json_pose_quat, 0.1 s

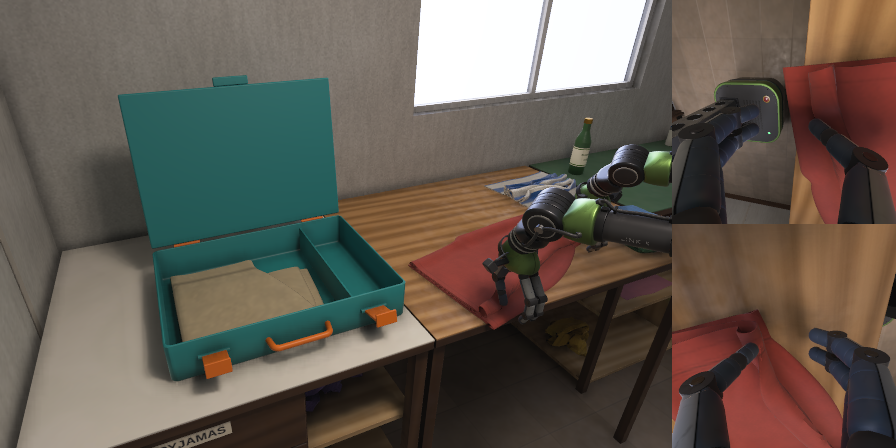R 493 -67 36, -4 0 -100, -100 8 4, 55, tips 0 -37 145, 12 35 147, -12 35 147. L 358 301 36, -15 0 -99, 98 -10 -15, 55, tips 0 36 145, 12 -35 147, -12 -35 146. Base. Camera -158 949 620, 80 -37 -46, -43 -90 -1
{"right": {"position": [0.493, -0.067, 0.036], "rotation": [0.012, 0.680, -0.733, -0.013], "gripper": 0.055, "thumb": [0.000, -0.037, 0.145], "index": [0.012, 0.035, 0.147], "middle": [-0.012, 0.035, 0.147]}, "left": {"position": [0.358, 0.301, 0.036], "rotation": [0.049, -0.740, -0.668, 0.058], "gripper": 0.055, "thumb": [0.000, 0.036, 0.145], "index": [0.012, -0.035, 0.147], "middle": [-0.012, -0.035, 0.146]}, "base": [0.000, 0.000, 0.000]}

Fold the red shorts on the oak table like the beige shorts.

{"right": {"position": [0.480, -0.064, 0.053], "rotation": [0.027, 0.655, -0.755, -0.025], "gripper": 0.060, "thumb": [0.000, -0.039, 0.145], "index": [0.012, 0.037, 0.147], "middle": [-0.012, 0.037, 0.147]}, "left": {"position": [0.346, 0.301, 0.053], "rotation": [0.085, -0.752, -0.646, 0.102], "gripper": 0.058, "thumb": [0.000, 0.038, 0.145], "index": [0.012, -0.037, 0.147], "middle": [-0.012, -0.037, 0.146]}}
